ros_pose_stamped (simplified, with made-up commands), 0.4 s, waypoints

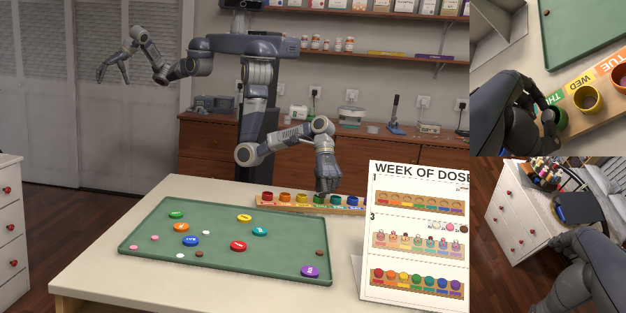R 420 -370 1101, 0 0 -100, 97 -26 0, 96, tips 15 -12 123, 21 106 124, 4 106 125, -13 107 122, -28 104 102. L 70 576 840, 0 0 -100, -52 -86 0, 6, tips 18 -31 106, 18 -61 108, 7 -44 65, -10 -42 57, -22 -41 52. Base. Camera 1013 1368 1290, -57 -77 -27, -81 58 7
right_pose: {position: {x: 0.4200, y: -0.3698, z: 1.1006}, orientation: {x: 0.793, y: 0.609, z: 0.000, w: 0.000}}
right_gripper: {position: 0.0960}
right_thumb: {thumb_x: 0.0150, thumb_y: -0.0121, thumb_z: 0.1231}
right_index: {index_x: 0.0211, index_y: 0.1057, index_z: 0.1242}
right_middle: {middle_x: 0.0040, middle_y: 0.1064, middle_z: 0.1253}
right_ring: {ring_x: -0.0125, ring_y: 0.1067, ring_z: 0.1216}
right_little: {little_x: -0.0281, little_y: 0.1044, little_z: 0.1022}
left_pose: {position: {x: 0.0703, y: 0.5760, z: 0.8396}, orientation: {x: 0.964, y: -0.267, z: 0.000, w: 0.001}}
left_gripper: {position: 0.0062}
left_thumb: {thumb_x: 0.0176, thumb_y: -0.0314, thumb_z: 0.1063}
left_index: {index_x: 0.0180, index_y: -0.0608, index_z: 0.1076}
left_middle: {middle_x: 0.0067, middle_y: -0.0444, middle_z: 0.0646}
left_ring: {ring_x: -0.0102, ring_y: -0.0421, ring_z: 0.0570}
left_little: {little_x: -0.0216, little_y: -0.0411, little_z: 0.0519}
base: {forward: 0.0000, left: 0.0000, turn_left: 0.000}

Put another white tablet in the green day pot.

right_pose: {position: {x: 0.4198, y: -0.3697, z: 1.1007}, orientation: {x: 0.793, y: 0.609, z: 0.001, w: 0.000}}
right_index: {index_x: 0.0211, index_y: 0.1056, index_z: 0.1242}
left_pose: {position: {x: 0.0702, y: 0.5763, z: 0.8394}, orientation: {x: 0.963, y: -0.269, z: -0.001, w: -0.002}}
left_gripper: {position: 0.0115}
left_thumb: {thumb_x: 0.0180, thumb_y: -0.0275, thumb_z: 0.1073}
left_index: {index_x: 0.0175, index_y: -0.0652, index_z: 0.1078}
left_middle: {middle_x: 0.0067, middle_y: -0.0433, middle_z: 0.0660}
left_ring: {ring_x: -0.0103, ring_y: -0.0424, ring_z: 0.0567}
left_little: {little_x: -0.0213, little_y: -0.0411, little_z: 0.0518}
base: {forward: 0.0004, left: 0.0004, turn_left: 0.000}
